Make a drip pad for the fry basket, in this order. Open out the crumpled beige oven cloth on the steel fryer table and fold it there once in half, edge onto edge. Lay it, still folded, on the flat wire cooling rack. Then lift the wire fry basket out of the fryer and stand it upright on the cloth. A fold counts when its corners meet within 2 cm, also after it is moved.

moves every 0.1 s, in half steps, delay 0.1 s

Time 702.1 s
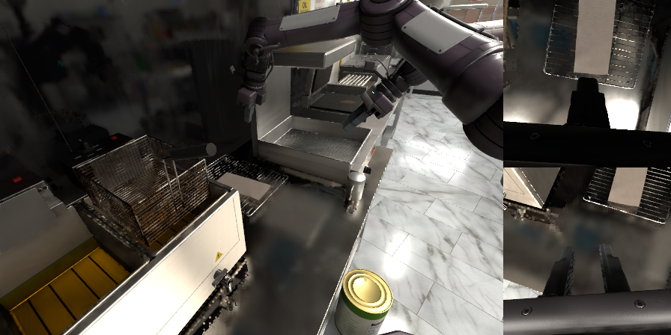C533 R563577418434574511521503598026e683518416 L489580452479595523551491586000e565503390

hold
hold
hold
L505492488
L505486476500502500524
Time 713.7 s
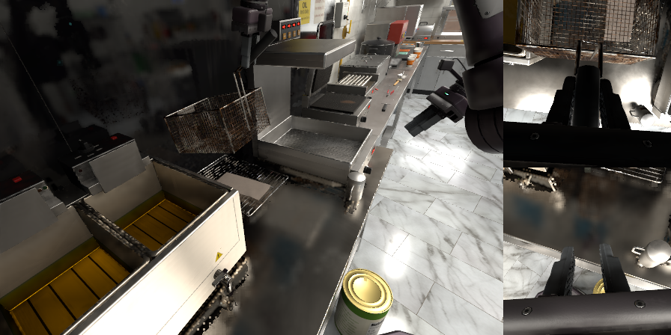C533 R603577405434575511521503598026e721519413 L495532426483598511552500585024e568471364

L515572549
L515572549503500505500
L513572550504500507500
L514572552
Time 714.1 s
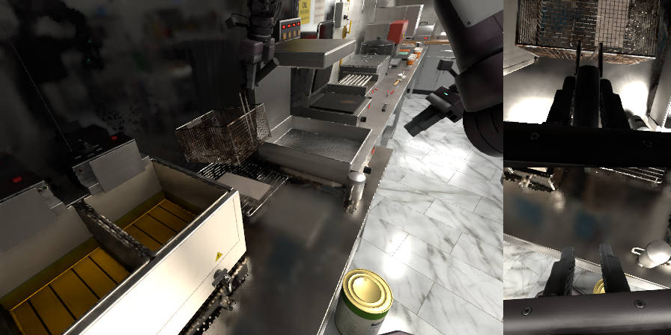C533 R603577405434575511521503598026e721519413 L497549438482598511552500585024e569478374

L511572551503500505500
L511574551e478566545
L510574550503500505500e480576549
L511574547504500507500e485578546
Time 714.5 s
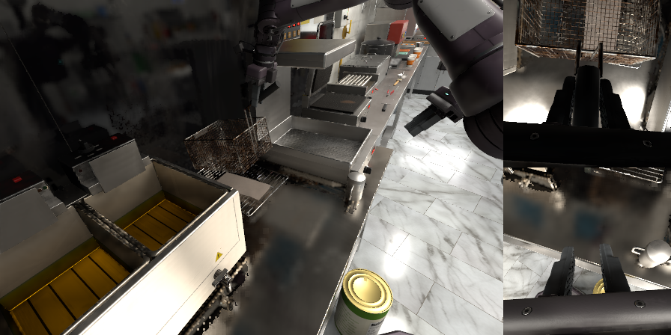C533 R603577405434575511521503598026e721519413 L499567450481598511552500585024e567490382

L511572542e484578540
L512570528504500507500e484570532
L508570514
L504566502
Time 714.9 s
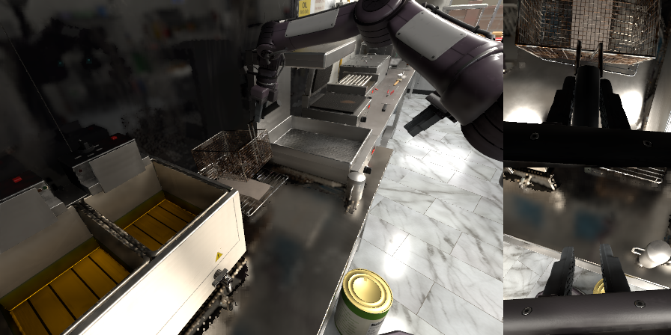C533 R603577405434575511521504598026e721519413 L500586460481597512552500585024e564505390

L503562498
L504550495
L504540495503500505500
L508532493
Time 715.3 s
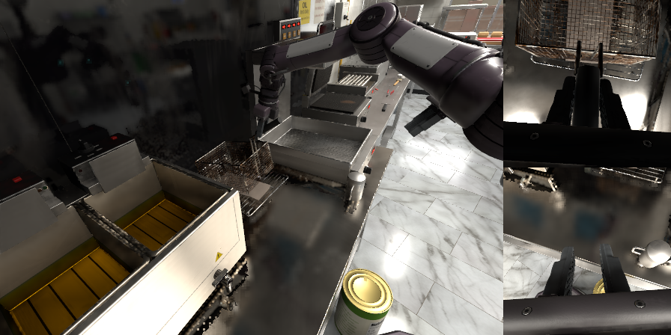C533 R603577405434575511521503598026e721519413 L501601460480597512552500585024e564513393

L516528488504500507500
L525526483504500507500
L535530480501500506500
L534532478499500503500
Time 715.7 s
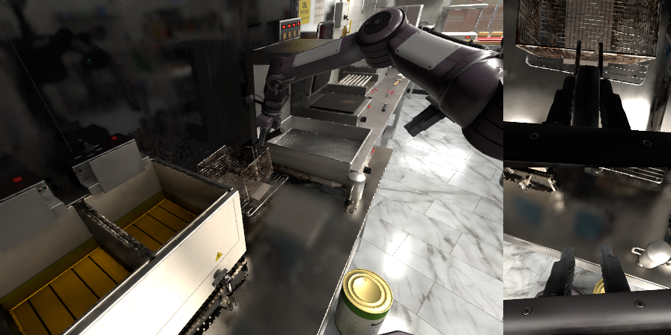C533 R603577405434575511521503598026e721519413 L503608459476596516552499585024e571516395

L529534479500500500500
L524532482499500498500e511524507
L523526484
L518518487
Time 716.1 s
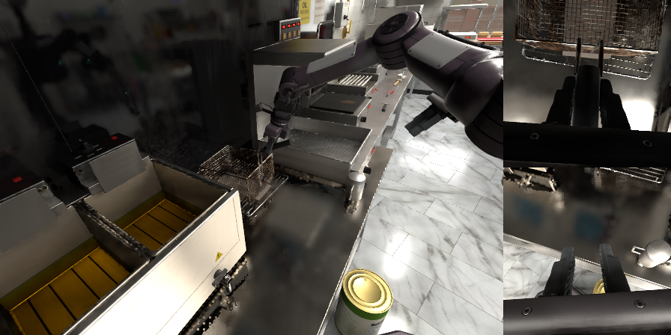C533 R603577405434575511521503598026e721519413 L509616456474595516553500585024e579518397

L513512490
L508502493
hold
hold
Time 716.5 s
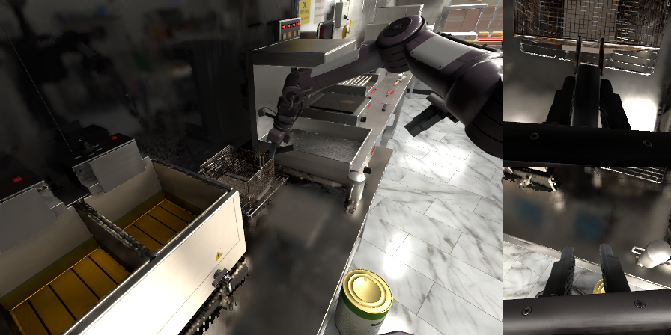C533 R603577405434575511521503598026e721519413 L511619454474595516553500585024e582520398

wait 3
L502500496499500498511
L502498496
hold
L503498498
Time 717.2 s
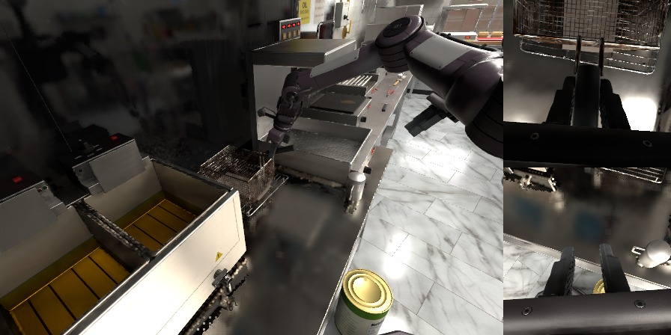C533 R603577405434575511521503598026e721519413 L511619454475596516553500585028e581520398

hold
hold
L502496496500500500517
hold
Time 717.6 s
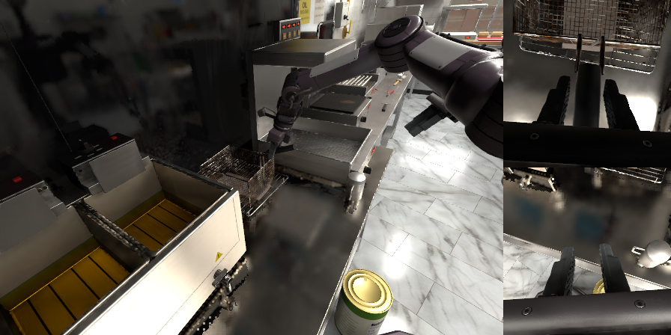C533 R603577405434575511521503598026e721519413 L511619454475596515553500585035e581520398

hold
hold
L503496498500500500508
L503494498
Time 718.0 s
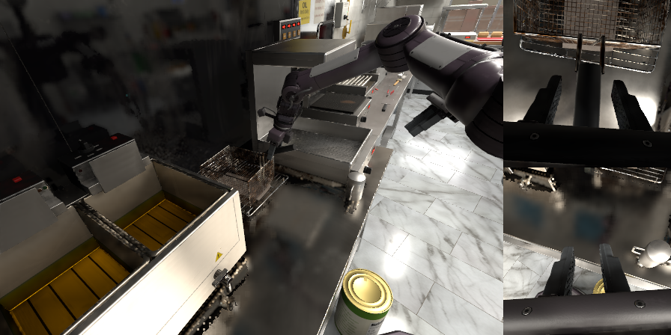C533 R603577405434575511521503598026e721519413 L511619454475596515553500585052e581519398

L502492496
L503488494
L503474494498500497500
L502454492495500491500
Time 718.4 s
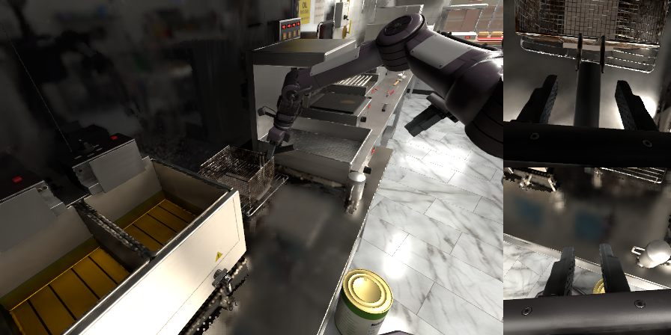C533 R603577405434575511521503598026e721519413 L511618454475596515553500585060e582518398

L499434487493500488500
L498418485488500484500
L498412485487500482500
L495412484489500481500
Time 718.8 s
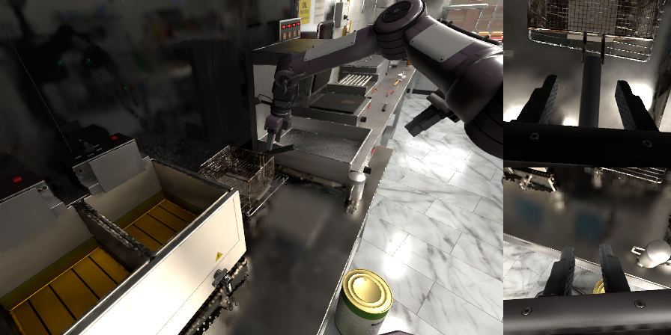C533 R603577405434574511521503598026e721519413 L511605452484598510553500585060e576511395

L496424486490500483500
L498446489493500488500
L502470492496500493500
L504486495
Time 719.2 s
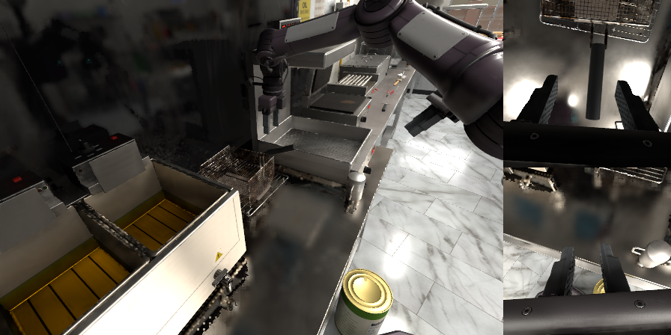C533 R603577405434575511521503598026e721519413 L510589450496600503553500585060e563504390

L505496497
hold
hold
hold
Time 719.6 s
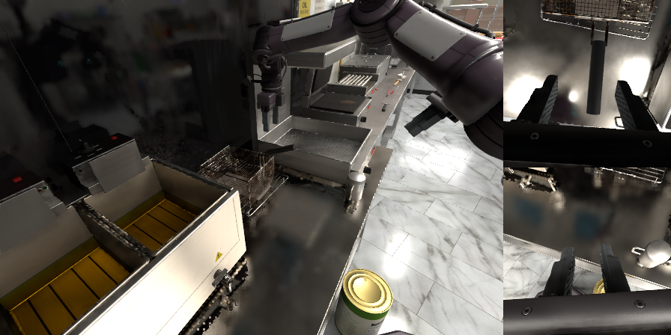C533 R603577405434575511521503598026e721519413 L510587450497600502553500585060e562504389

hold
L504502495
L504502495
L504500495
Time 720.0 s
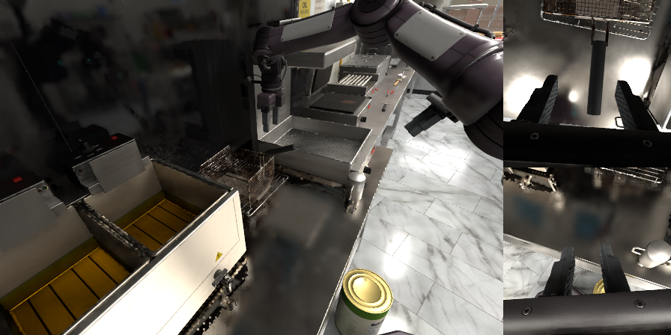C533 R603577405434575511521503598026e721519413 L510588449497600502553500585060e562504389

hold
hold
hold
hold
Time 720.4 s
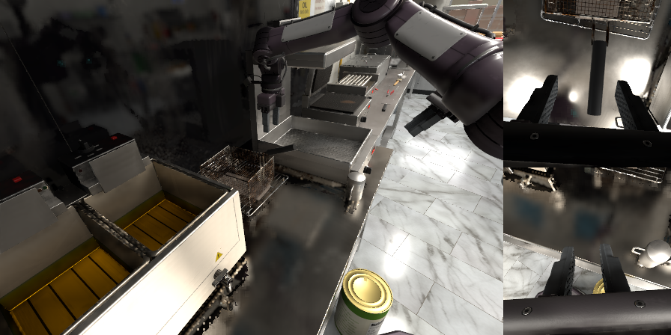C533 R603577405434575511521503598026e721519413 L510588449497600502553500585060e562504389

hold
hold
hold
hold
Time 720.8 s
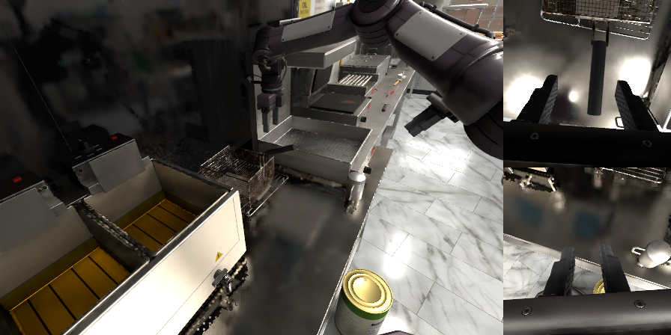C533 R603577405434575511521503598026e721519413 L510588449497600502553500585060e562504389

done
